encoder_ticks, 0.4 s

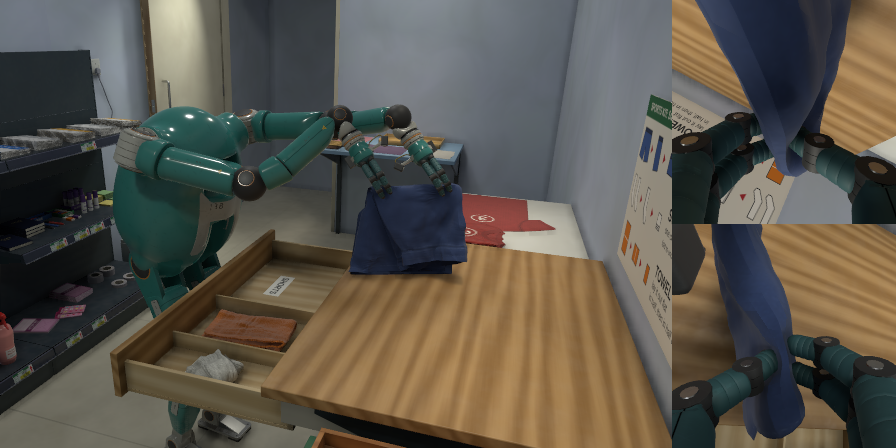R joints 92 4 -22 66 7 -102 100, 666 29 1088, 65 -9 -75, 33 -86 39, 4, tips 0 -11 144, 12 10 145, -12 9 145. L joints 106 32 -59 39 67 -63 -32, 796 126 1092, 66 -10 -75, -32 86 -40, 4, tips 0 10 143, 12 -12 145, -12 -11 146. Torso joints 458. Base. Camera 1216 -1248 1476, -45 83 -33, 87 49 3
3095,2091,1803,2799,2127,882,3189,4,0,-11,144,12,10,145,-12,9,145,3249,2414,1374,2489,2805,1326,1688,4,0,10,143,12,-12,145,-12,-11,146,458,0,0,2048

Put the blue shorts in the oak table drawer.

3064,2132,1824,2876,2179,882,3103,0,0,10,133,12,-5,138,-12,-5,138,3254,2436,1354,2574,2756,1268,1846,1,0,-9,133,12,4,139,-12,5,138,458,0,0,2048
